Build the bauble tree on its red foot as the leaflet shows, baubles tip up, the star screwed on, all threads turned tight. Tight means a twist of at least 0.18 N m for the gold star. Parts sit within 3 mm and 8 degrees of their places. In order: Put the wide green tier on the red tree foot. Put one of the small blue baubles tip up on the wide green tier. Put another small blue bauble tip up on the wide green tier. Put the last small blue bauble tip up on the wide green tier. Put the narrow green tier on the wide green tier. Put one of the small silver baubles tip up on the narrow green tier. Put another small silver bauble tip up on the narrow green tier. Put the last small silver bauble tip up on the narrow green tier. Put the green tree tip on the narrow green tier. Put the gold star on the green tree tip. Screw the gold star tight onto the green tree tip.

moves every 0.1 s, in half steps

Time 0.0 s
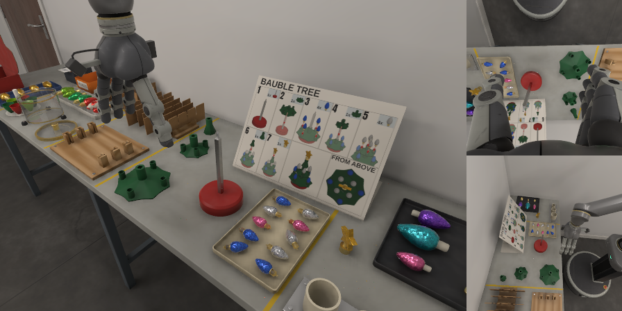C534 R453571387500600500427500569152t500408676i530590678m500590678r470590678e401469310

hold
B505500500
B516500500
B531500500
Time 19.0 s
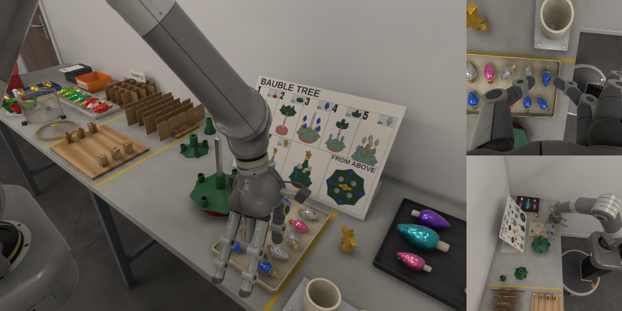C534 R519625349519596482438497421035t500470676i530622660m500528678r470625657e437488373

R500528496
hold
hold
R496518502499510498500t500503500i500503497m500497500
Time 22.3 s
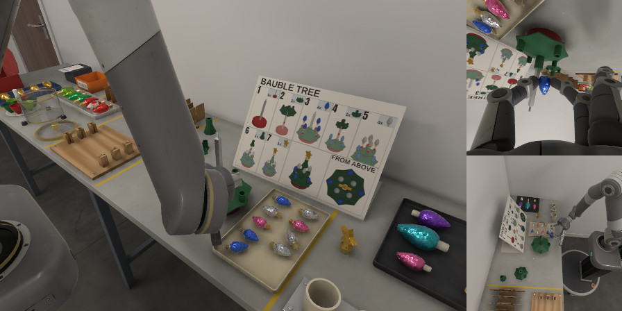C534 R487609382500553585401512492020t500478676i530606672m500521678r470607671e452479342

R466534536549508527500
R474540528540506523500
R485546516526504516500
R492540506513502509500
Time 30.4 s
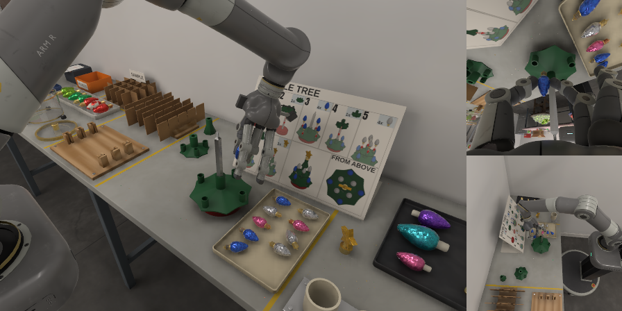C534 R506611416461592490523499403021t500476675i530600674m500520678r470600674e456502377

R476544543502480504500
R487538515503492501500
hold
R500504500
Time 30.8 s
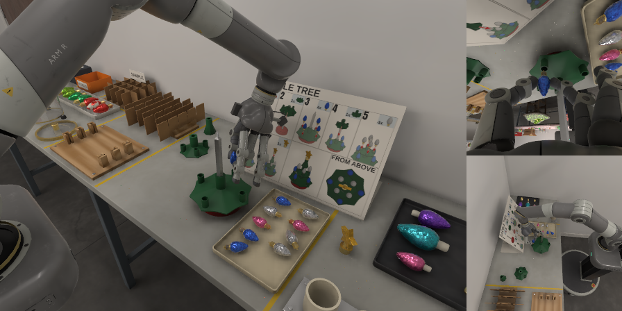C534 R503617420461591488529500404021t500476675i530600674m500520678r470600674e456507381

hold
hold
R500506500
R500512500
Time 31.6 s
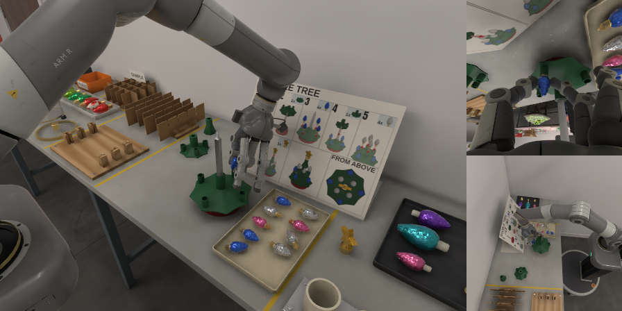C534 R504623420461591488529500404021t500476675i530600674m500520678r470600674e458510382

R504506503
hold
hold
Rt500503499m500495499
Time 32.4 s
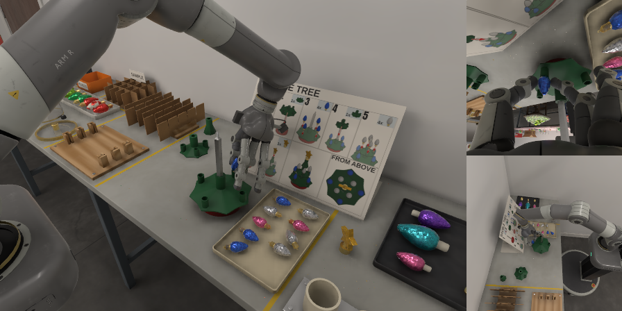C534 R504623420461591489529500404024t500475676i530600674m500522678r470600674e458511383

Rt500495500m500504500
Ri500512493m500505500r500512493
Rt500497500i500516490m500504500r500518489
Ri500516489m500503500r500518488
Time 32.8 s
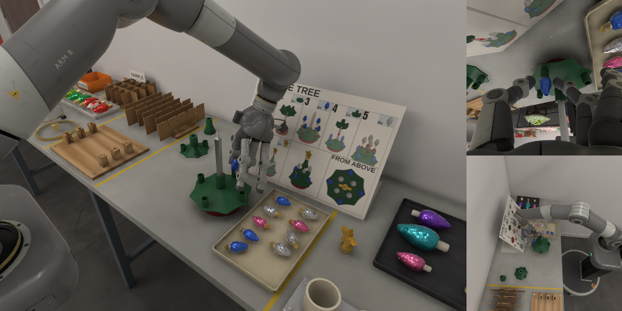C534 R504623420461591489529500404033t500471676i530609668m500527678r470610668e458511383

Ri500513490r500513490
Rt500499500i500509493
Ri500506495r500505496
R500496500i500503497
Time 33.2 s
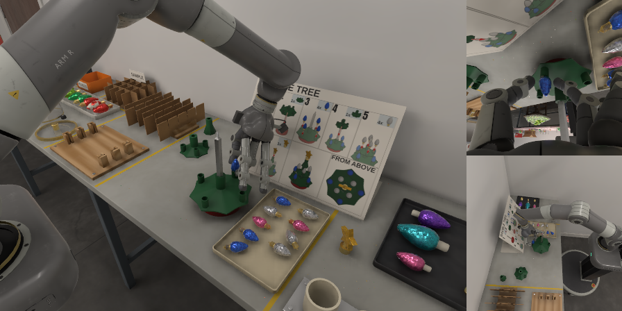C534 R504623420461591489529500404036t500470676i530622659m500528678r470623658e458511383

R500474500r500501499
R500446500i500501499
R500418500
R499398498r500501499
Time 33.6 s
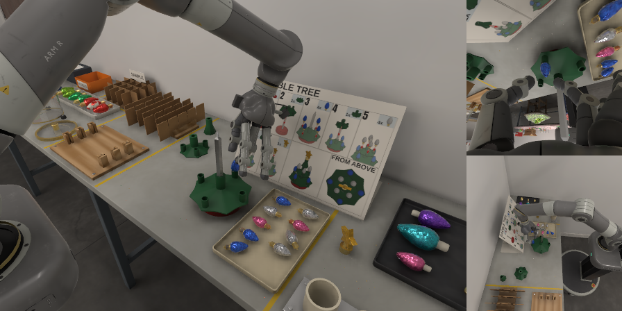C534 R504609420462592489529500404036t500469676i530624657m500528678r470624657e456505380

R499386489500502500500
R499384476499504498500
R498396445498506496500
R498416417498508496500
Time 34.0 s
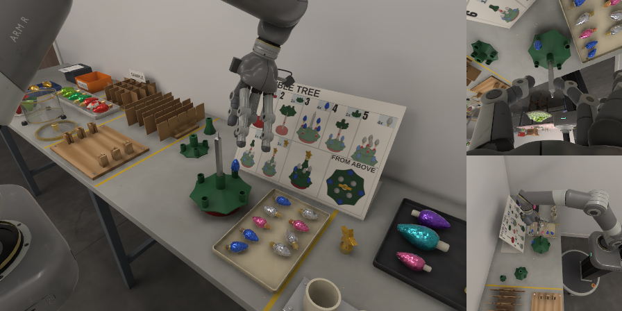C534 R504585411464593490525500403036t500469676i530624657m500528678r470624657e450492371

R495450393500512496500
R498486381499512494500
R496526382499512494500
R496556391499512494500
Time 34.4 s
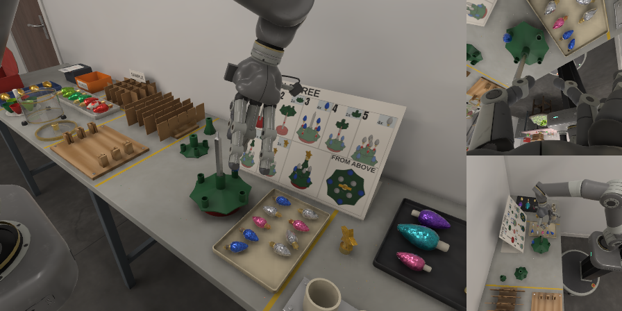C534 R503585386468594495515500401036t500469676i530624657m500528678r470624657e442480357

R498576403500510496500
R498588414500508496500
R499600425499508494500
R498604436499508494500
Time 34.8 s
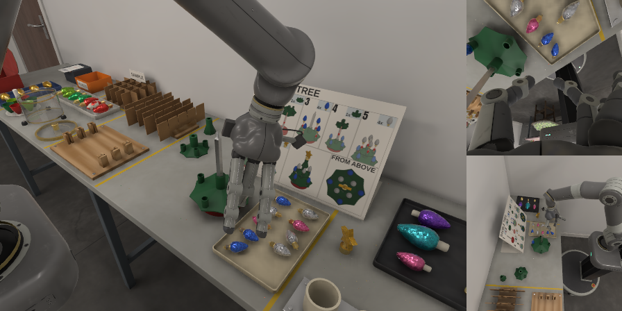C534 R503606368470596497509500400036t500469676i530624657m500528678r470624657e445480354

R498602450500508496500
R498596463
R498576479500502496500
R500552491500502496500
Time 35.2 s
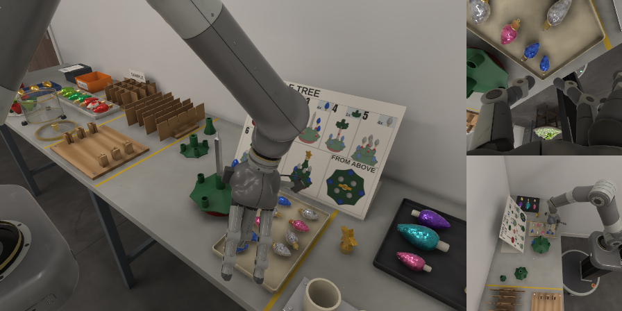C534 R503625361472596498505500400036t500469676i530624657m500528678r470624657e454486358

R499526498
R500508500
hold
hold
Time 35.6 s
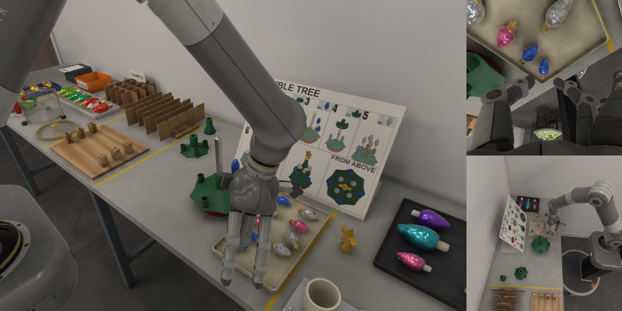C534 R503627361473596499505500400036t500469676i530624657m500528678r470624657e455488359

R500516500t500503500m500497500
R502534499t500502500i500500501m500495499r500499501
R503538501t500503500m500497500r500501500
R500532500i500499502m500496499r500499501
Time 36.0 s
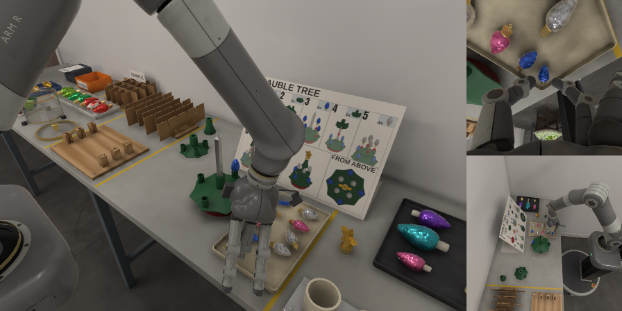C534 R503634361473596498505500400030t500472676i530625657m500525678r470625657e458491361

R500524500i500499500m500501500r500500499
R500516500m500501500
Rr500504497
Rr500503497
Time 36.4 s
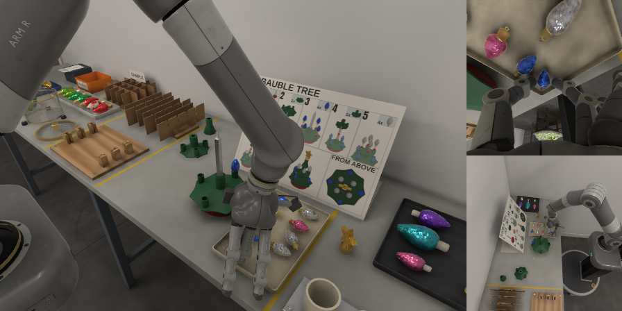C534 R503637361473596499505500400029t500473676i530624657m500525678r470623659e460493362

Ri500501500r500504497
hold
Rt500504500m500497500
Rm500496500
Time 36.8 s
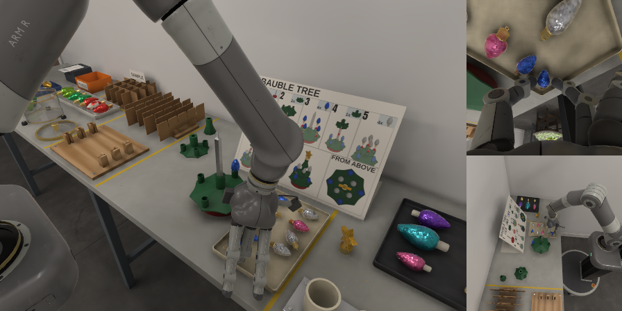C534 R503637361473596499505500400026t500474676i530625657m500524678r470624657e460493362

Rt500504500m500496500
Rt500501500m500499500
Rt500502499i500499501m500496499r500499500
Rt500504499i500494505m500493498r500495504
R500496500t500503499i500492507m500495498r500493506
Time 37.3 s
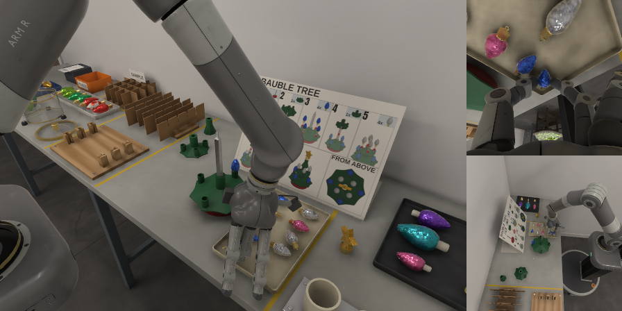C534 R503637361473596499505500400021t500476675i530623659m500521678r470619662e460493362

R500478500i500493506m500496499
R500456500503498501500t500503499i500494504r500499501
R501438506514480506500i500497502
R504430513530460512500i500498501
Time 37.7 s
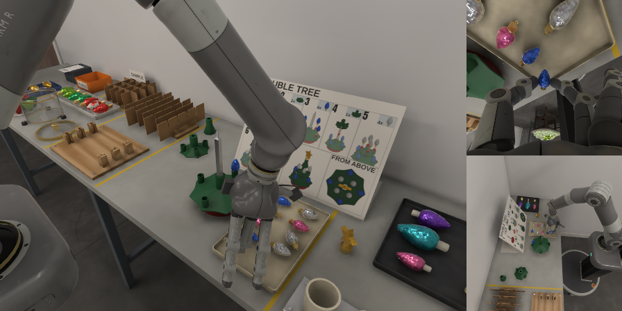C534 R503630361472596500508502400021t500477675i530615665m500521678r470616665e457488358

R508434521540450514500t500504499i500494504m500495498r500499501
R509442527546444513500i500493505m500494498r500498502
R509450531551442509500i500492505r500497502
R510458531554444507500i500494503r500497502
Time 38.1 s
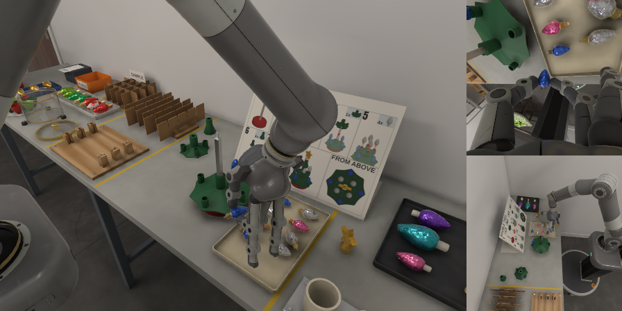C534 R504615368460590518548538421020t500477675i530608670m500521678r470612667e461485346

R510466531555446504500i500496502
R509472531558448501500i500495502r500501499
R508478534559452498500
R509484533563454496500
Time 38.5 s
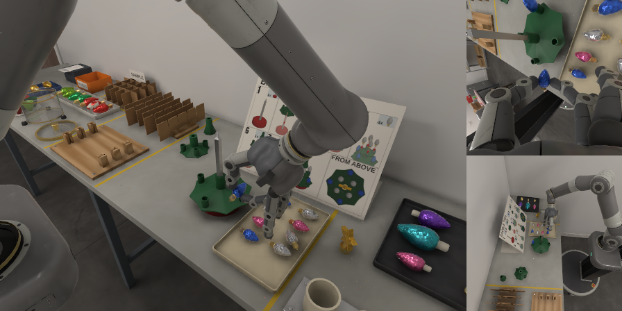C534 R506608375449579533569561461020t500477675i530602672m500521678r470607671e469488337

R509490531564454494500
R509496531564458489500
R507502532565462487500
R508506534568464485500
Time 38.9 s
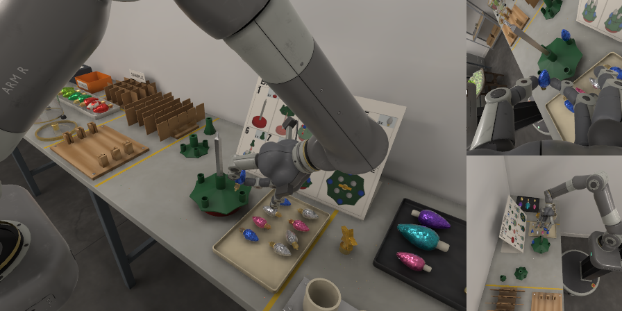C534 R507606382440563549578561518020t500477675i530600673m500521678r470606671e480497328

R509514533570468484500
R509524531569472482500
R507534528567476479500
R505540524563480478500
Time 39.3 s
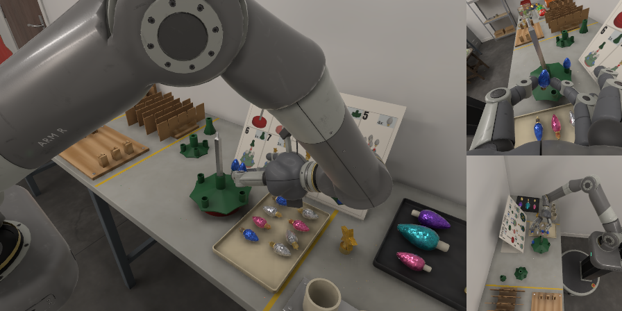C534 R509610391432540562573523565020t500477675i530600673m500521678r470606671e493513318

R502546517548486484500
R501544511531494490500
R500526504515498495500
hold
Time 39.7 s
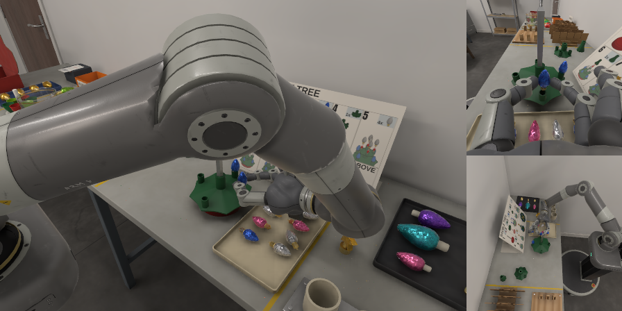C534 R509618393431529566569498573020t500477675i530600673m500521678r470606671e499526313

hold
R500500500
R500502500498500501500
R499508498495500504500
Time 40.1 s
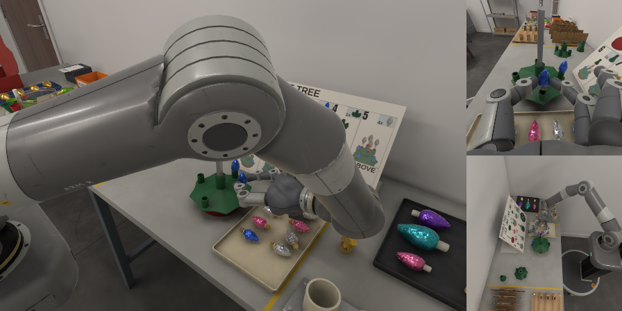C534 R510618393431529566569499573020t500477675i530600673m500521678r470606671e499526313

R499516498494500505500
R500522500495500503500
R498524501
R497518499494500492500
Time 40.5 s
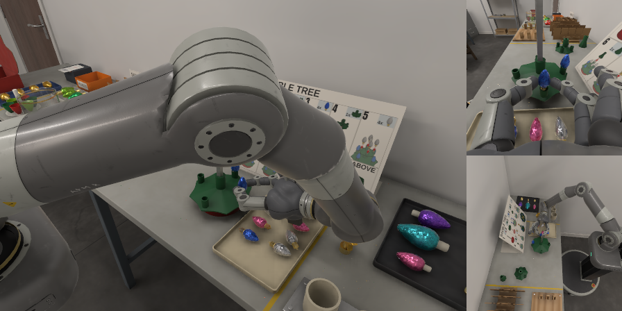C534 R509623393430530565569503573020t500477675i530600673m500521678r470606671e500529314

R496512500489500487500
R496504502493500490500
hold
R500502500499500498500
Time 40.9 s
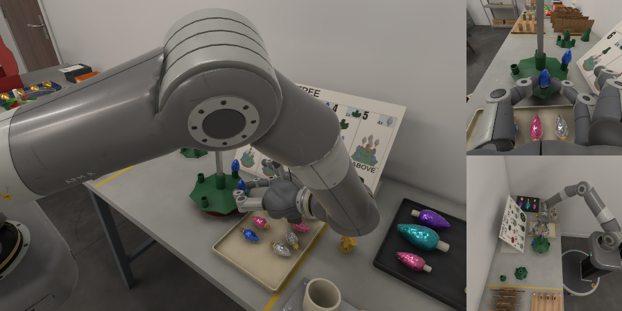C534 R509624393432537564569502572020t500477675i530600673m500520677r470606671e499525316

hold
Rt500504499i500500501
hold
R502502499504500505500
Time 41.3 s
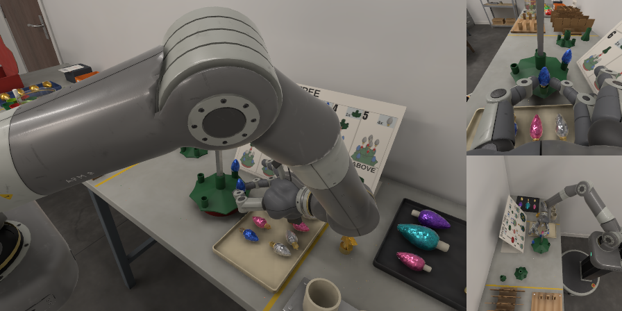C534 R509624393432537563569502572019t500478675i530601674m500520677r470606671e499525316

R503502496509500509500m500495499
R503504496510500511500
R504504498507500510500
hold
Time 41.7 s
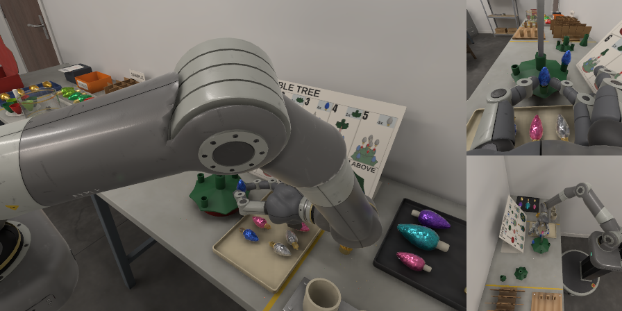C534 R510625392430528565569502573019t500478675i530600674m500520678r470606671e501532314

hold
hold
Rt500502500m500496499r500503498
Rt500501500m500499500r500501500
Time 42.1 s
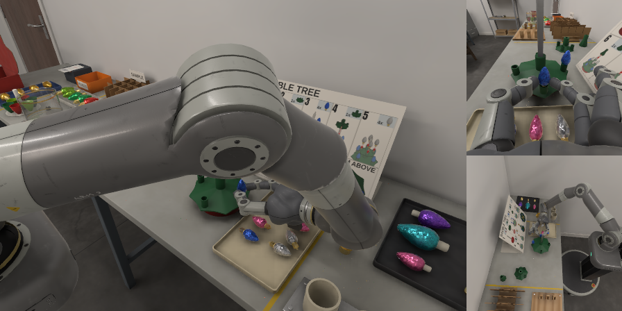C534 R510625392430528565569503573019t500478675i530600674m500520678r470606672e501532314

Rt500499500m500501500
Rt500497500m500503500
Rt500496500m500504500r500499501
Rt500494500i500504498m500506500r500502499
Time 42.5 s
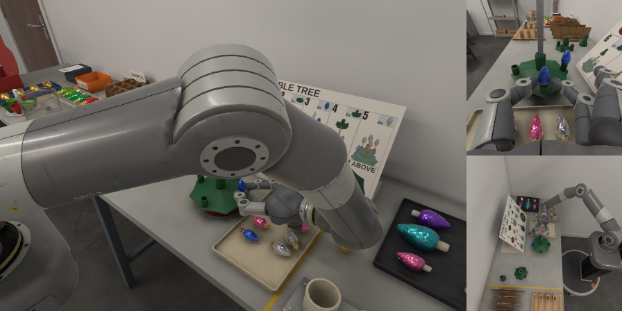C534 R510625392430528565569503573024t500475676i530600674m500523678r470606671e501532314

Rt500495500i500514491m500505500r500510493
Rt500496500i500516490m500504500r500514490
Ri500515490
Ri500511491r500509492
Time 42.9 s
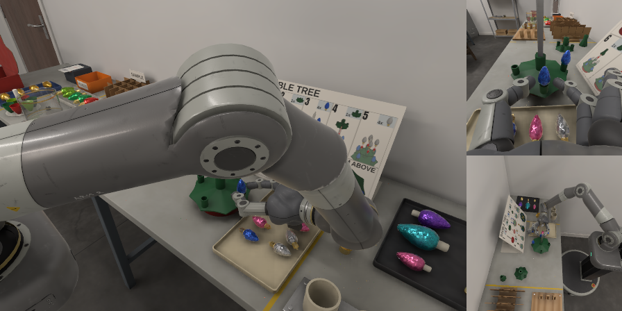C534 R510625392430528565569503573034t500470676i530617664m500528678r470618663e501532314

Rt500499500r500506495
Ri500505496r500504496
R503494496i500503497r500502498
R510480489i500505496
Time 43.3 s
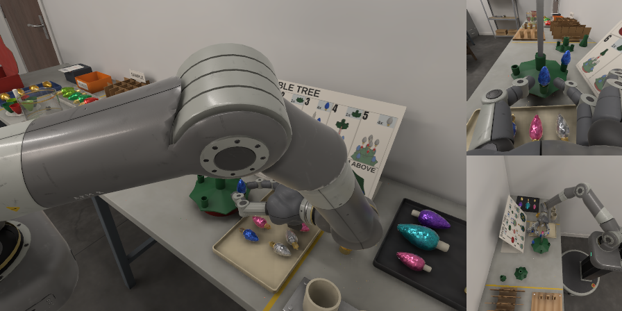C534 R510625392430528565569503573035t500470676i530620661m500528678r470622660e501532313

R516468479497500495500i500505496r500505496
R516464468485500478500r500505496
R509468458472500465500r500503497
R501478455462500454500e434376496
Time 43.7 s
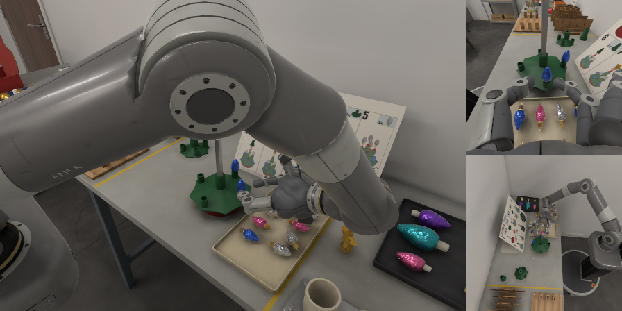C534 R513618385435545562569500572035t500469676i530624658m500528678r470624657e495517313

R493494454457500448500r500501499e421380494
R491504453456498446500r500504497e413386518
R489512459455496448500
R487520464456498450500r500501498
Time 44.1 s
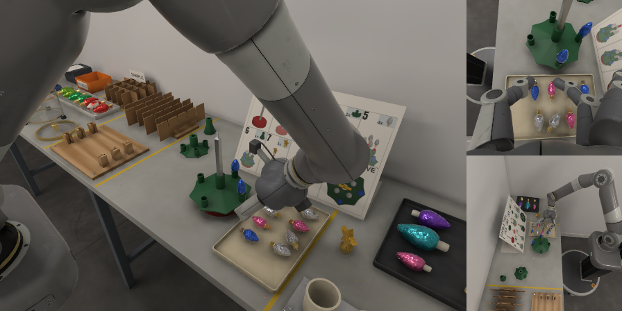C534 R512620375461583540568497573035t500469676i530625657m500528678r470624657e477492316

R491528471463498456500
R494532483476498469500
R498530492486498485500r500501500
R501518497r500500501
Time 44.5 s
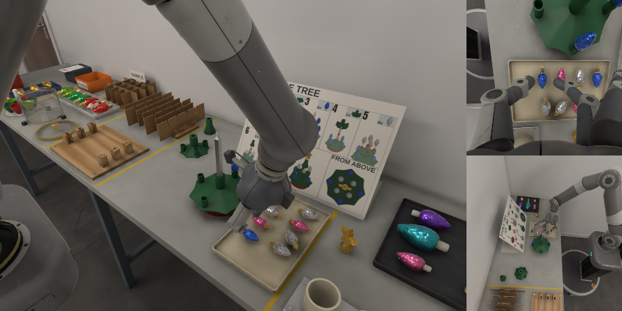C534 R511626370481595524567495574036t500469676i530625657m500528678r470624657e467484324

Rr500500501
R498500501
hold
R500506500t500501500m500499500
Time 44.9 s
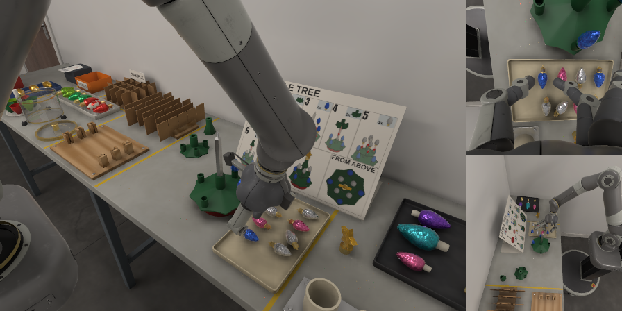C534 R511627370482596522567495575036t500469676i530625657m500528678r470623658e468485325

R500522500500498500500t500504499i500498502m500494499r500499500
R500534500t500501500i500500499m500499500r500502498
R500538500500498500500t500503499i500499501m500496499r500501499
R498532501t500500501i500501499m500500501r500504496
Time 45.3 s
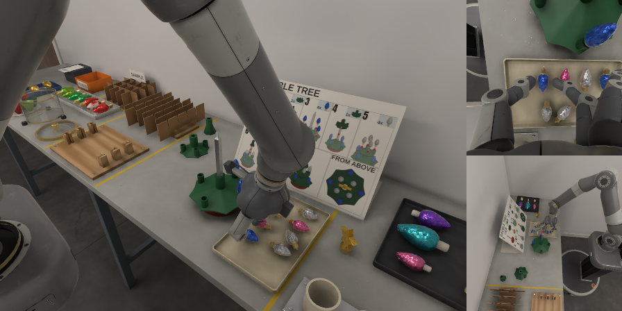C534 R511633370482596521565496575031t500471675i530622659m500525677r470621660e472488325

R498522501t500503499i500501499m500495499r500502498
R500512500501500497500t500500501i500503498m500501501r500504496
Ri500503497
Rt500500501i500502498
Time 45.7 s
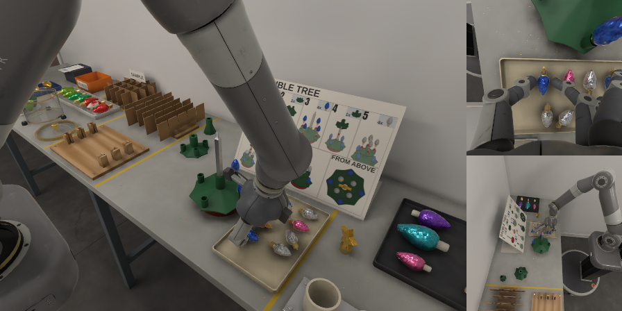C534 R511636370483596522565495576028t500472676i530623658m500524678r470620661e474490326

Rm500501500
hold
hold
hold
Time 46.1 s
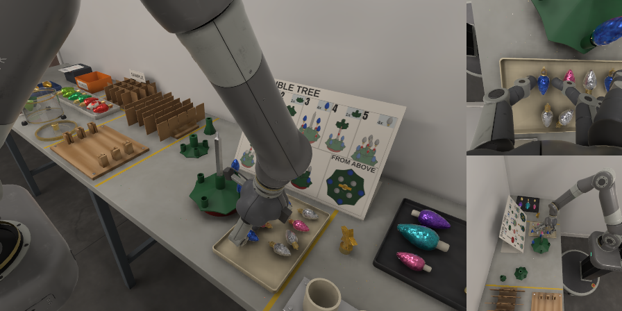C534 R511636370483596522565495576029t500473676i530624657m500525678r470620661e473490326

Rt500506500m500495500
hold
Rm500495500
Rt500503499i500499501m500496499r500504496
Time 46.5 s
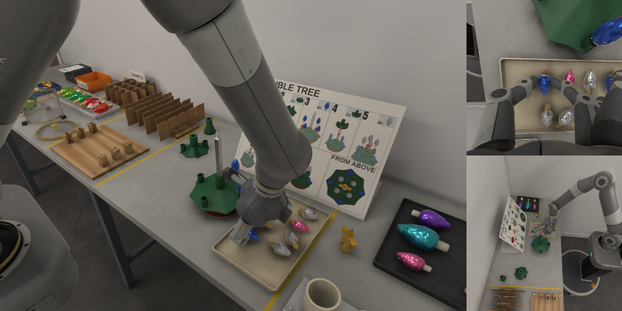C534 R511636370483596522565495576022t500477676i530624657m500522679r470620661e473490326

Rt500504498i500493506m500493497r500500499
Rr500497502
R500492500t500505499i500492506m500493498r500497502
R500472500i500492506r500499501
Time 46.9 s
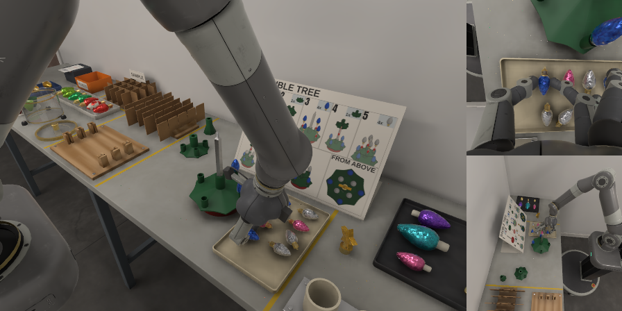C534 R511635370483596522565495576020t500477676i530616664m500520678r470612668e473489325

R498452501500508504500i500492506r500501499
R493440503502532514500t500505498i500492505
R489440505502552523500t500506498i500494504m500492498r500500499
R486448507502564528500i500495503r500496503
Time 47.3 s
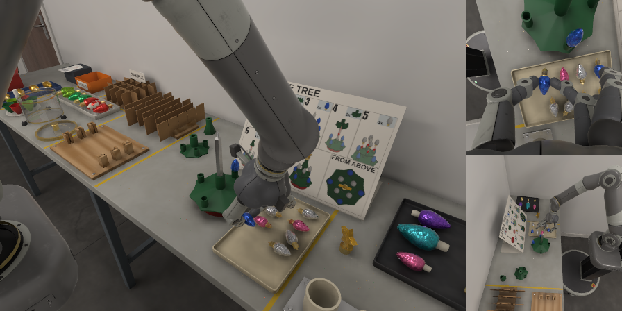C534 R509622371479593528584503554020t500478676i530607670m500521678r470612667e466484324

R483456511502568532500t500505498i500494503r500493505
R481460511500566538500i500496502r500493504
R482466513499564540500i500496502r500498501
R482470513498564541500i500497501r500499500
